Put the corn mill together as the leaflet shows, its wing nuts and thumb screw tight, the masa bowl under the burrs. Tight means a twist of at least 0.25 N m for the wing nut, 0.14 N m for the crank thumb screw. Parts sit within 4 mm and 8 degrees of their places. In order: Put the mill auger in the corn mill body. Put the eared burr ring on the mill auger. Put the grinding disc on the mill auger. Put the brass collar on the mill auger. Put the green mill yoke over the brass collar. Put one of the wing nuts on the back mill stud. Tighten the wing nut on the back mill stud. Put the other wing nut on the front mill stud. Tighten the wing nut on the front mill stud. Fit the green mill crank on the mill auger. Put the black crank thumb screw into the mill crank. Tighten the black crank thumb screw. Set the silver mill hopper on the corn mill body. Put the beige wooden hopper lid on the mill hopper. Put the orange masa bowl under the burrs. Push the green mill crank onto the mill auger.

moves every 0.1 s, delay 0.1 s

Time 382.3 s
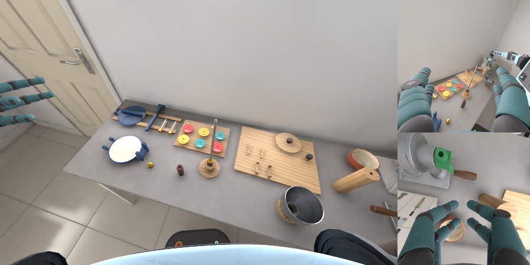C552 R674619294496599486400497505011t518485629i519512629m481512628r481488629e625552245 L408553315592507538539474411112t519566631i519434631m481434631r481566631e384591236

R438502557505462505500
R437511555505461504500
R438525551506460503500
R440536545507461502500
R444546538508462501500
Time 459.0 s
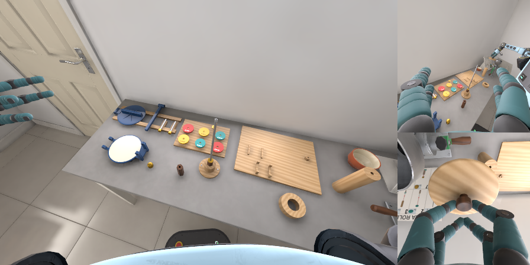C552 R677577291516592534407503536021t519482630i519519630m481505631r481495631e619531215 L408553315592507538539474411112t519566631i519434631m481434631r481566631e384591236

R553475443503512500500e500504498
R550479446503511500500
R544484452503510500500
R536487461502508500500
R526491472501506500500
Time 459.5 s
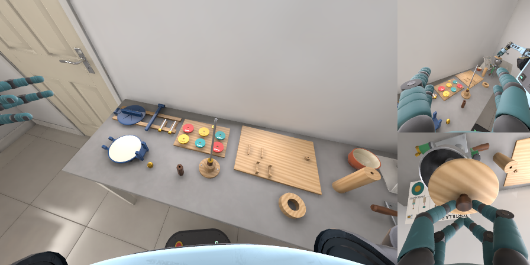C552 R697568270521591536413500550021t519482630i519519630m481505631r481495631e619532214 L408552315592507538539474411112t519566631i519434631m481434631r481566631e383591237

R515495484
R506497492500502499500t500512496i500479491
R501499497
hold
hold
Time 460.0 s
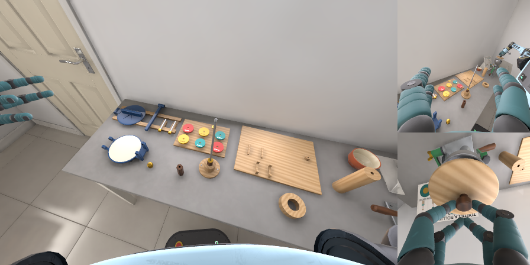C552 R702567265522591536415500553021t519482630i519519630m481505631r481495631e620532217 L408553315592507538539474411112t519566631i519434631m481434631r481566631e383591236

hold
R500501500
R500504500
R500506500
R499506500
R499506500
